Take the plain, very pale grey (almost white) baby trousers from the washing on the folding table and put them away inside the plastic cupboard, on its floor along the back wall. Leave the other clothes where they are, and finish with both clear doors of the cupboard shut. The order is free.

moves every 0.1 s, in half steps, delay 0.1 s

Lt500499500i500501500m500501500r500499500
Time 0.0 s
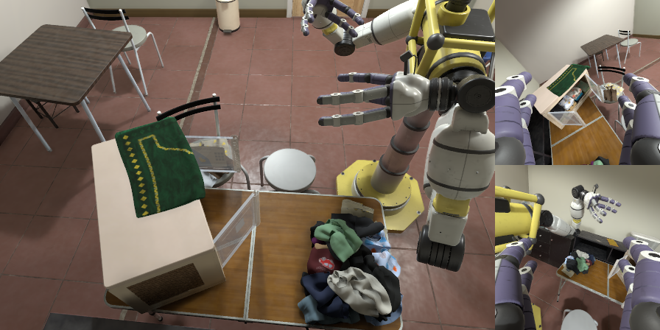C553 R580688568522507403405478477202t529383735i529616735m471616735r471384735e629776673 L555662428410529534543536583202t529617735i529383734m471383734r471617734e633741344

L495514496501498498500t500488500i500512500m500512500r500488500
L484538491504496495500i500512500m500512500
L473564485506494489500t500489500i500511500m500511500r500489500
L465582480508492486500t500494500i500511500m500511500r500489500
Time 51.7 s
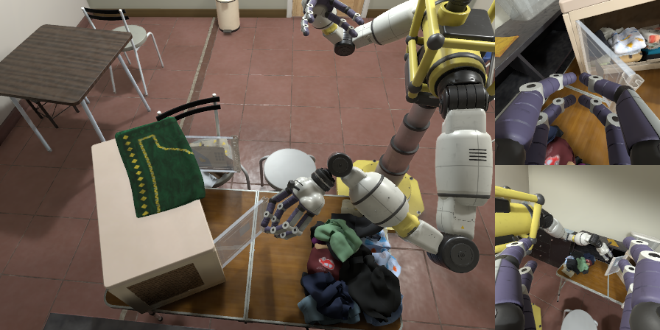C553 R580688568522507403405478477202t529383735i529616735m471616735r471384735e629776673 L507775382429557458465523591005t529515734i529485734m471485735r471515734e655766350

L441504571509508504500e431456496
L439504567509508504500e433464503
L429506562509508504500e434472509
L422504555509508504500e439480512
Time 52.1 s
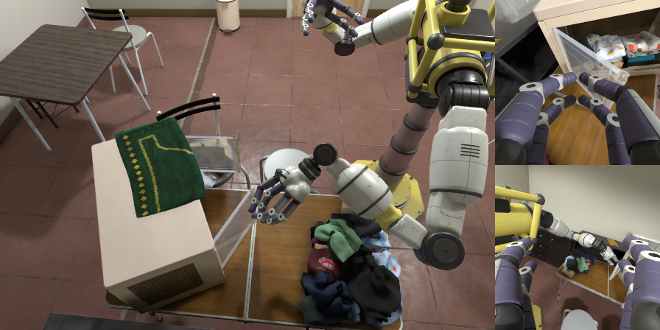C553 R580688568522507403405478476202t529383735i529616735m471616735r471384735e629776673 L493776398426556462466518592005t529515734i529485734m471485735r471515734e634756350

L417504546511510506500e445488517
L414506539511508506500e451494519
L413506530512508507500e457500521
L416504523510508507500e466508522
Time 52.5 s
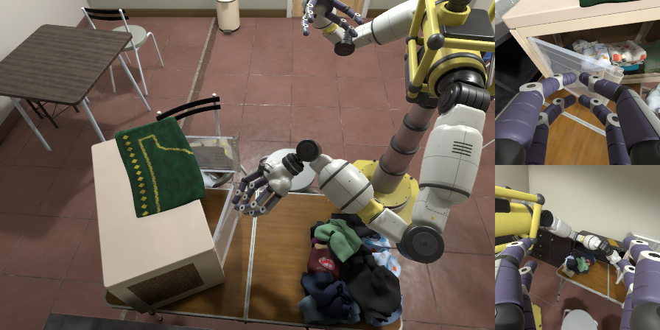C553 R580688568522507403405478477202t529383735i529616735m471616735r471384735e629776673 L475777407424556467468511594005t529515734i529485734m471485735r471515734e622756356

L425504514510508507500
L435502507508508506500
L446502502506506505500
L451500499505506506500
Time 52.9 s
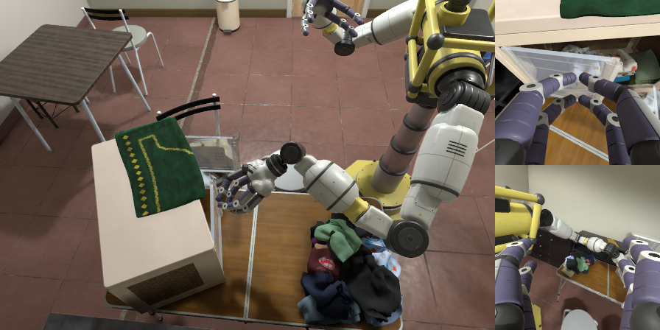C553 R580688568522507403405478477202t529383735i529616735m471616735r471384735e629776673 L460778409421555473471505596005t529515734i529485734m471485735r471515734e616759361

L463502500
L472502497504504505500
L480500497
L478500496503502502500
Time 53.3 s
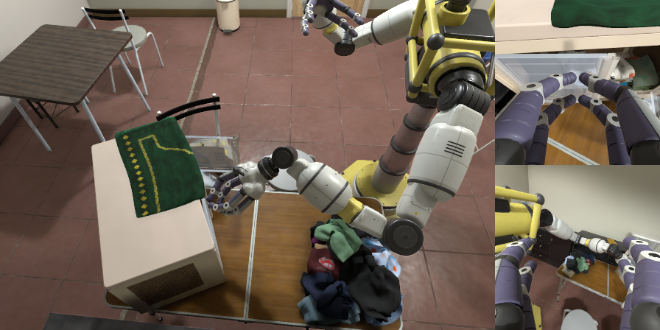C553 R580688569522507403405478477202t529383735i529616735m471616735r471384735e629776673 L453778409419554476473502596005t529515734i529485734m471485735r471515734e614760362

L480500497503502502500
L481502496
L490502497
hold
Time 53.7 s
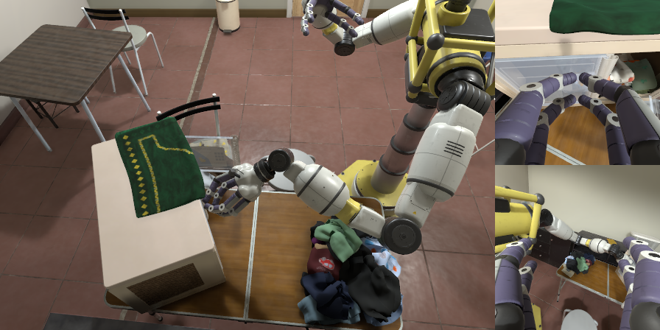C553 R580688568522507403405478477202t529383735i529616735m471616735r471384735e629776673 L450779408419554478474500596003t529515734i529487733m471485735r471515734e613760363

Li500497502
L493498500
L496498505i500497503
L512496524i500496503
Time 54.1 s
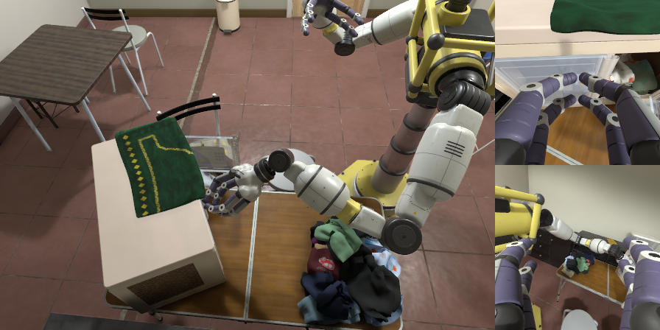C553 R580688568522507403405478477202t529383735i529616735m471616735r471384735e629776673 L450779408419554477473500596003t529515734i529486733m471485735r471515734e613760363

L531492545501500498500
L553490566502500494500i500501500
L565488580502498494500i500501499
L570488587502498494500i500502499e483506517
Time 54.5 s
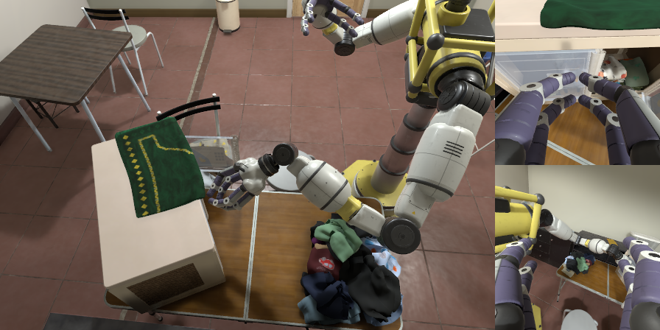C553 R580688569522507403405478477202t529383735i529616735m471616735r471384735e629776673 L455777417419555478474500597007t529515734i529483736m471485735r471515734e613761364

L569490588500498493500i500501499e474498515
L570488587500498493500e468492516
L571488589502498491500e463494523
L570486587e461496529
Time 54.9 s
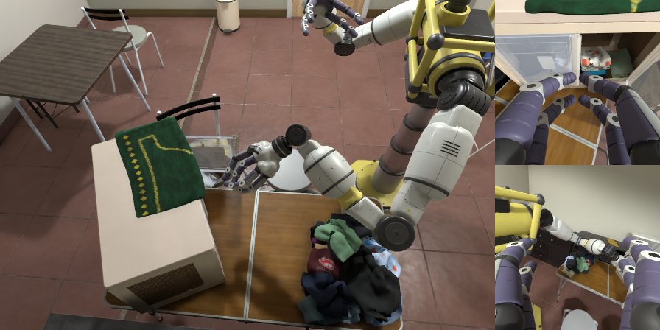C553 R580688568522507403405478477202t529383735i529616735m471616735r471384735e629776673 L472775437421557477472500596005t529515734i529485735m471485735r471515734e608761368

L571486589502498491500e455498534
L571488589502498491500e452502542
L566488589502498491500e448502551
L562488595502498491500e439502559
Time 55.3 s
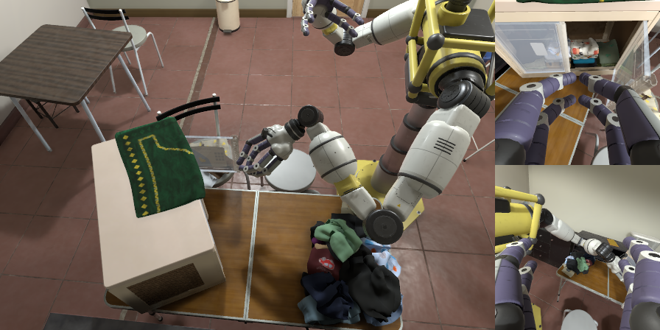C553 R580688568522507403405478477202t529383735i529616735m471616735r471384735e629776673 L487772455424560477471500596005t529515734i529485735m471485735r471515734e599761375

L551488602503498492500e429498572
L531490607e423494585
L513490611502498494500e418488594
L490492612e418476598
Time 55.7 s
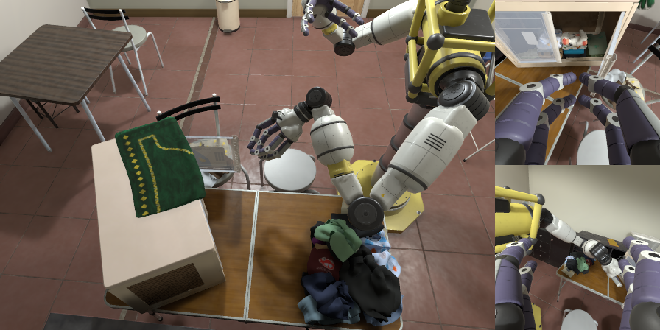C553 R580688568523507403405478476202t529383735i529616735m471616735r471384735e629776673 L496770476425562477470499595005t529515734i529485735m471485735r471515734e584760391

L473494611501500496500e418454591
L462496606e421432576
L452498596e429418567
L436504567e446410537
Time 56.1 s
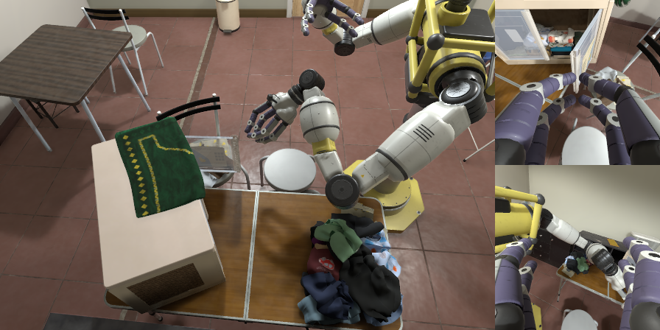C553 R580688568523507403405478476202t529383735i529616735m471616735r471384735e629776673 L492769496427563475469501595005t529515734i529485735m471485735r471515734e571752406

L421510534504502498500e460406510
L412516505e475406484
L413518486e485408469
L430516461e500416450
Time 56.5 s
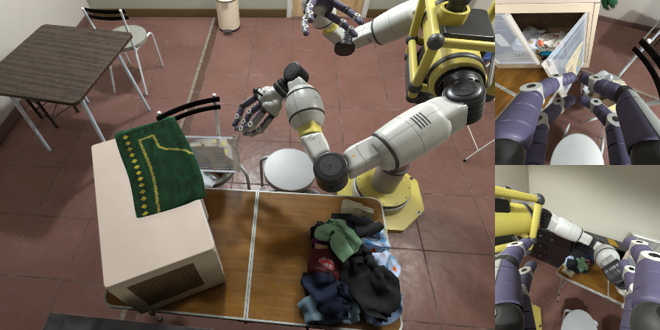C553 R580688568522507403405478477202t529383735i529616735m471616735r471384735e629776673 L474772505427563473467502594005t529515734i529485735m471485735r471515734e560729412

L447512436506504499500e516446435
L473510418504504501500e531478421
L489510407504502501500
L490508403503500502500
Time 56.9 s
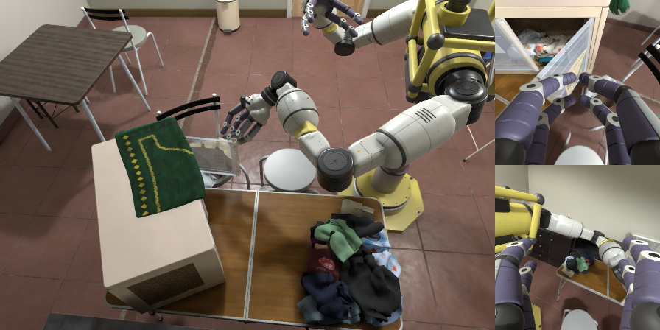C553 R580688569522507403405478477202t529383735i529616735m471616735r471384735e629776673 L465774494427563474467501594005t529515734i529485735m471485735r471515734e562722404

L482506410
L472508410499498502500
L464508411
L458508419498498503500
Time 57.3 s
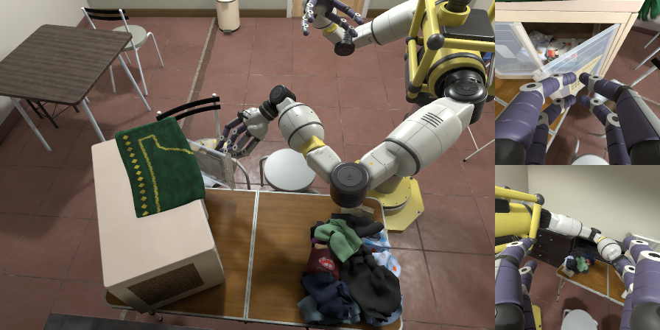C553 R580688569522507403405478477202t529383735i529616735m471616735r471384735e629776674 L461775474426562474466500594005t529515734i529485735m471485735r471515734e570721388

L451506422499496504500
L447508431
L442508437499498504500e511494486
L447506451499498504500e505496494
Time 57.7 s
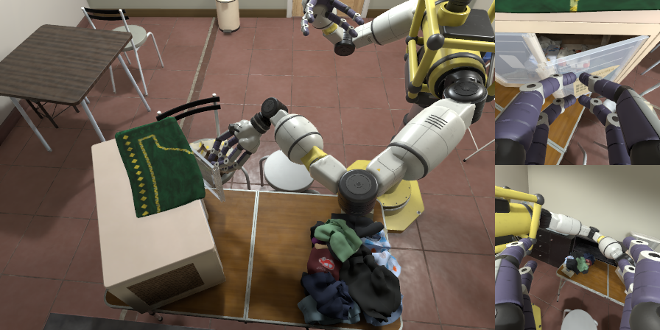C553 R580688568522507403405478477202t529383735i529616735m471616735r471384735e629776673 L451777458426561472465500594005t529515734i529485735m471485735r471515734e575721381

L454504464e500498500
L465504474499498502500e499502502
L471502481e498500503
L477502488
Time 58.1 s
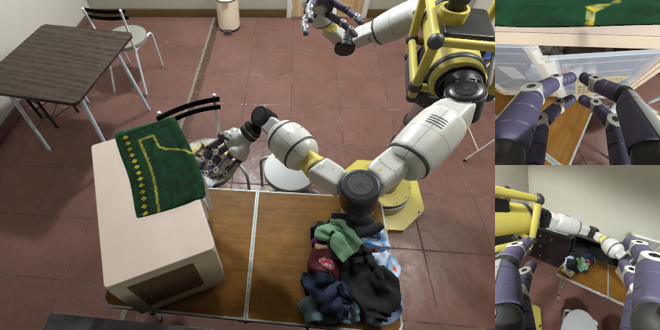C553 R580688568522507403405478477202t529383735i529616735m471616735r471384735e629776673 L440778449426560470463500593005t529515734i529485735m471485735r471515734e575720381

L480502490500500503500
L482502491500500503500
L483502493
L490502497499500502500
